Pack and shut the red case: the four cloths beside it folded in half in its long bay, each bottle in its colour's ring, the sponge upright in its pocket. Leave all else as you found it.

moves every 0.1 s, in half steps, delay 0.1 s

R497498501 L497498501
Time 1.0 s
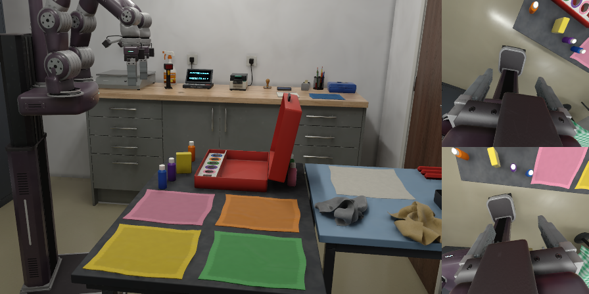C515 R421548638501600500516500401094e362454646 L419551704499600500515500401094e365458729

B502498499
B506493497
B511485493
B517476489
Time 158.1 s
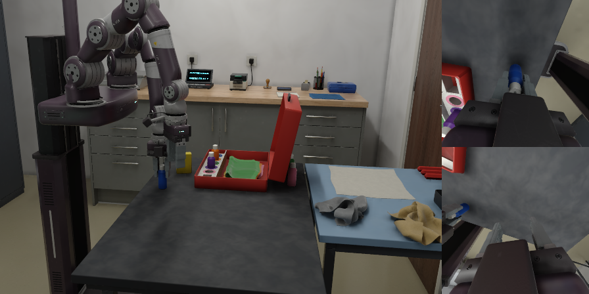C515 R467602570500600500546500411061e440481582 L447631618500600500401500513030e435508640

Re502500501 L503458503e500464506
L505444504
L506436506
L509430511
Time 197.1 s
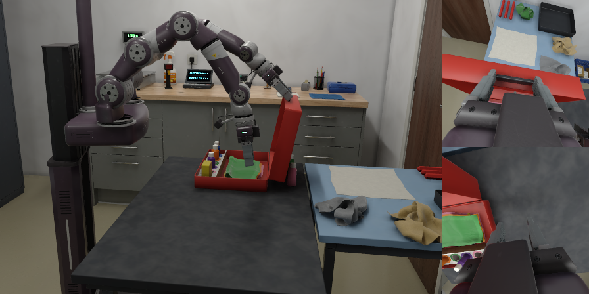C515 R527605587517598498489500401050e471496593 L567561650570571491487500401080e463498675

hold
hold
hold
L496498505
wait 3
L490496505
L479496506501500503500
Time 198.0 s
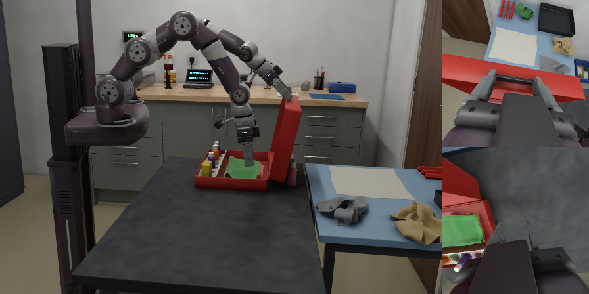C515 R527605587517598498489500401050e471496593 L567561650570571491487500401080e462497675

L466494507501500504500
L454492510502500507500
L450494510501500509500
L452496509502500511500
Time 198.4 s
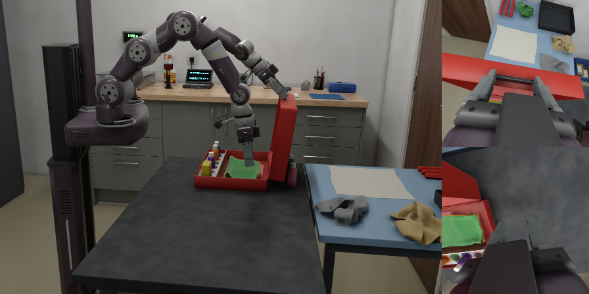C515 R527605587517598498489500401050e471496593 L560560651568572491487500401080e457492676

L461498508
L472498507502500507500
L484500505
L492500504
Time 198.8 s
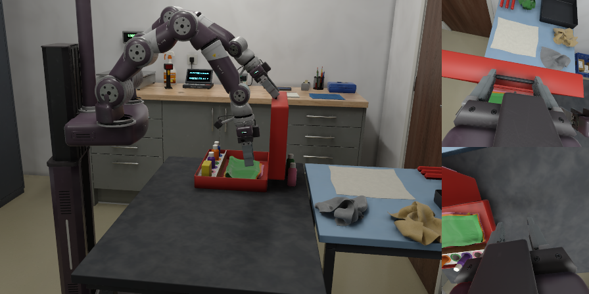C515 R526605587517598498489500401050e471496593 L554559652565575491487500401080e455489677

hold
hold
L487500506
L475500506501500503500
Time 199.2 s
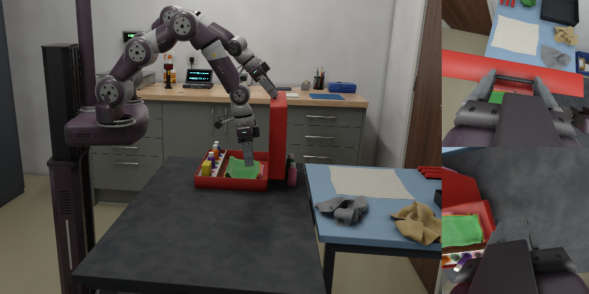C515 R527605587517598498489500401050e471496593 L553559652564576491487500401080e454489677

L457502508502500507500
L441506511502500511500
L426512513502500513500
L420518513503500516500
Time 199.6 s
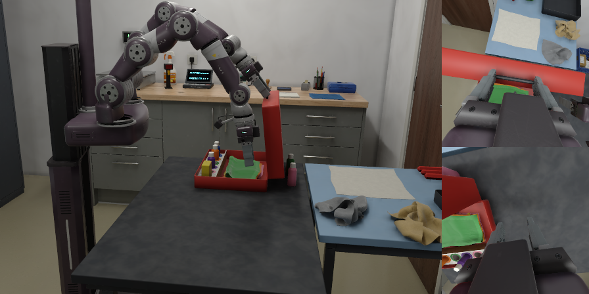C515 R526605587517598498489500401050e471496593 L542560654561579492487500401080e447484679

L420524513502500518500
L421528513502500518500
L422534511502500518500
L422538511502500518500
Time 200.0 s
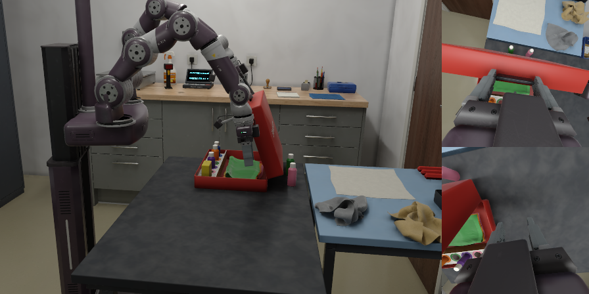C515 R526605587517598498489500401050e471496593 L528563656554584493487500401080e441480680

L425544510502500518500
L427546511502500518500
L429550509502500518500
L434550509503500516500
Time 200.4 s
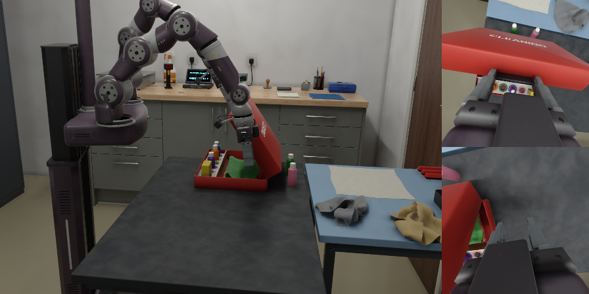C515 R526605587517598498489500401050e472496593 L512571658544589494487500401080e435477681

L438554508503500516500
L442554508503500516500
L449550506502500513500
L458544505502500511500
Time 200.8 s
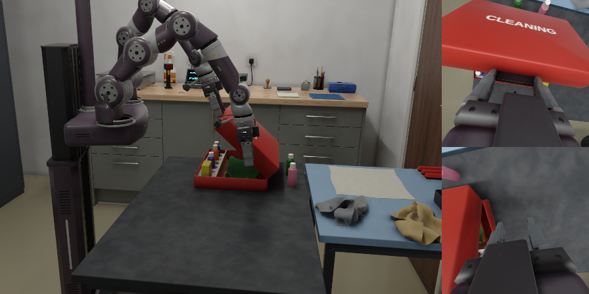C515 R526605587517598498489500401050e472496593 L498582660534594495487500401080e434478681

L472532503
L480522502501500504500
hold
L496502499501500503500
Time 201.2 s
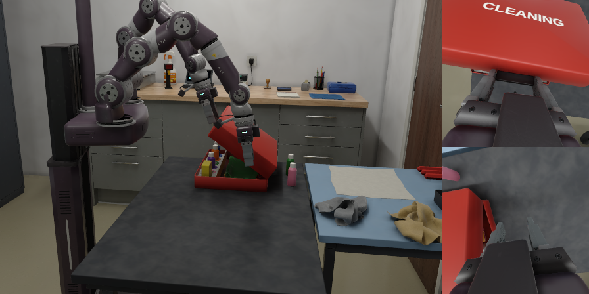C515 R526605587517598498489500401050e472496593 L494587660531595496487500401080e435479680

hold
hold
L490512503499500502500
L479526506500500506500
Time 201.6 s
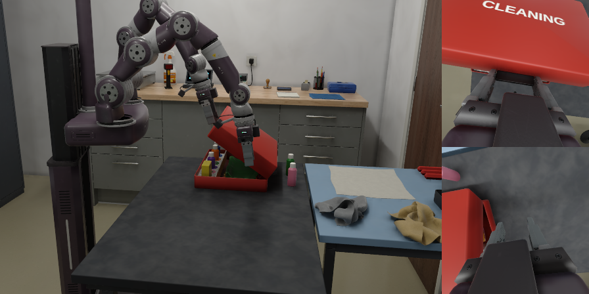C515 R527605587517598498489500401050e471496593 L494588661530595496487500401080e435479680

L468546508501500511500
R501498503 L461560508502500513500
R508498507501498498500 L459568507502500513500
R518498515499496497500 L462572506501500515500
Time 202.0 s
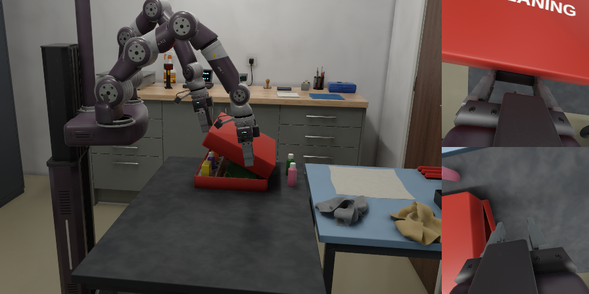C515 R527605587517598498489500401050e472496593 L487598661524597497487500401080e439482678

R536498525499494496500e506508506 L468572506501500515500e552536478
R550498534498492493500 L475568506502500513500
R557500543499490491500 L482552504501500511500
R559500550499488489500 L488538504501500509500
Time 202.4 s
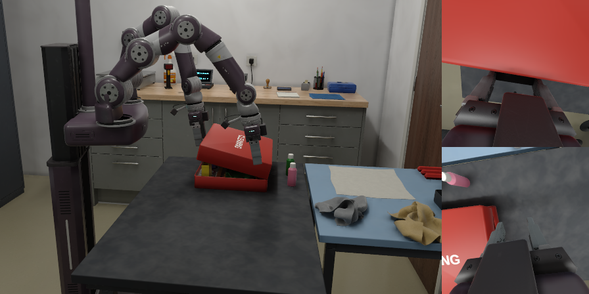C515 R536605593522598499495500400050e475500596 L481613662515599498487500401080e449491674

R560498552499488489500 L492522504
R558498554501488490497
R555498557501488490497
R554502559501488490500
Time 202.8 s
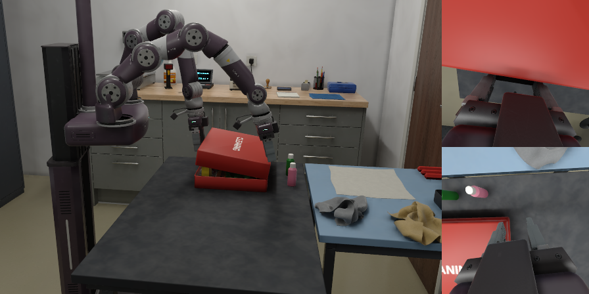C515 R548606603527596501503500400047e478504600 L480616662512599499487500401080e451493673

R551508562501488492500
R546514562501488492500
R542520561501490492500 L499498502
R539524560501490492500
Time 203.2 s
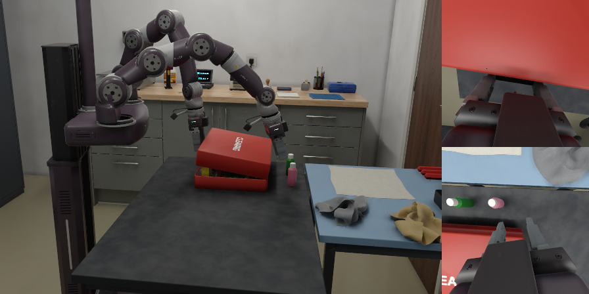C515 R558608615532595504511500401047e483512606 L480616662512599499487500401080e451493673

R532528555501490492500
R525524549503492492500
R519518536502494494500
R511510523
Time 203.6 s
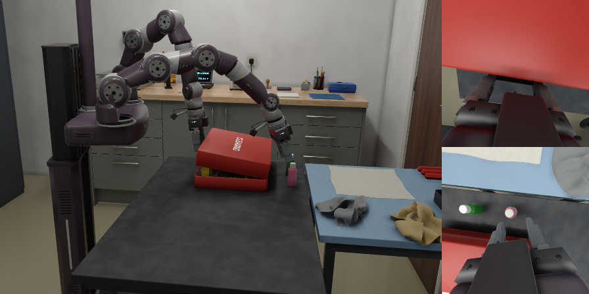C515 R565614626536593507517500402047e487523612 L480616662512599499487500401080e451493673

R502504511501498498500
hold
hold
hold
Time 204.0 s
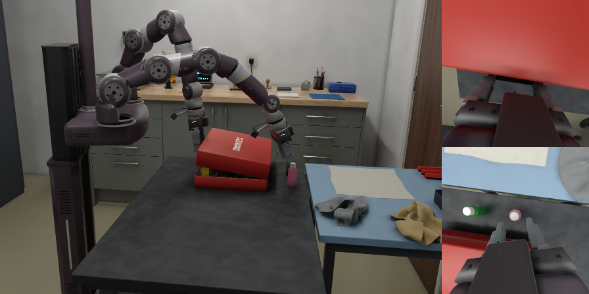C515 R566615628537593507518500402047e487524613 L480616662512599499487500401080e451493673

R501504503
R506510502500500500496
R511518504
R515520505
R515524505
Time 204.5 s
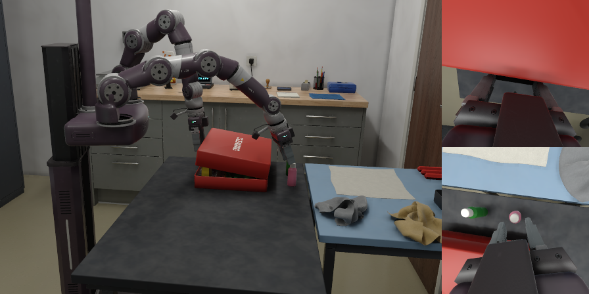C515 R567617628537593507518500402043e488527613 L480616662512599499487500401080e451493673

R513522505
R509518503 L499498502
R506512502498498499497
R501504503
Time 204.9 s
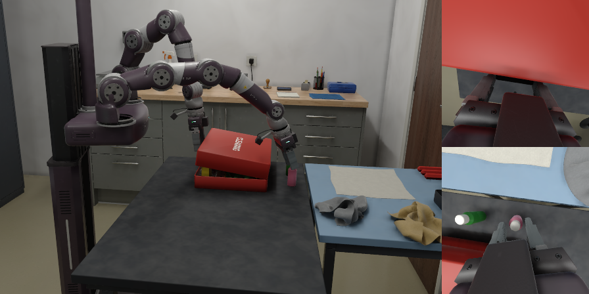C515 R571622629537593507518500402043e490534613 L480616662512599499487500401080e451493673

hold
hold
R497498501500500500496
hold
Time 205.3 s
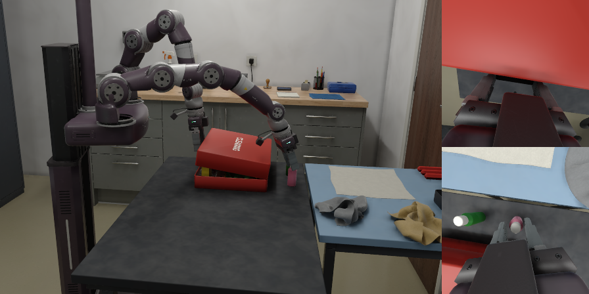C515 R571623629537593507519500402040e490536614 L480616662512599499487500401080e451493673

R498498499501500498496
hold
R497498501500500500496
hold
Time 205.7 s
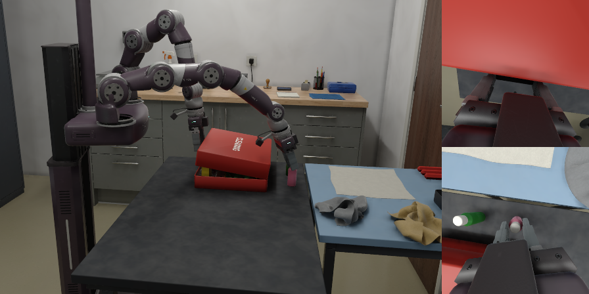C515 R571623629537593507519500402028e490535613 L480616662512599499487500401080e451493673

R499498502500500500496
hold
R497498501500500500496
R497498501
